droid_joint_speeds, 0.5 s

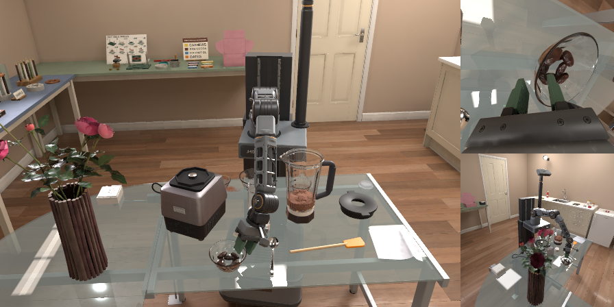R joints -6 73 68 -46 34 7, 657 -14 52, 26 -37 -89, 53 -72 46, 34. Torso joints 587. Base. Camera 1635 140 927, -88 -17 -45, -18 98 -3

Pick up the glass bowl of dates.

[0.00, 0.02, -0.02, 0.00, 0.00, -0.01, 1.00, 0.000, 0.000, 0.000, 0.000]
